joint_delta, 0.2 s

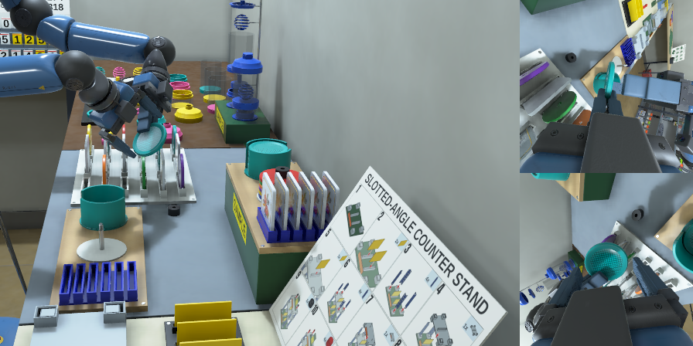R joints 5 -11 108 33 -65 41, 493 -144 171, 56 44 -70, -56 -43 -71, 94. L joints -17 22 62 53 -83 -28, 504 -102 164, -17 -77 -61, -56 -43 71, 8. Torso joints 833. Base. Camera 463 -1539 630, 19 91 -37, 98 -19 5

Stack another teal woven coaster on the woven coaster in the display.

R491508479499515501500 L500500500500500499492 B500500500
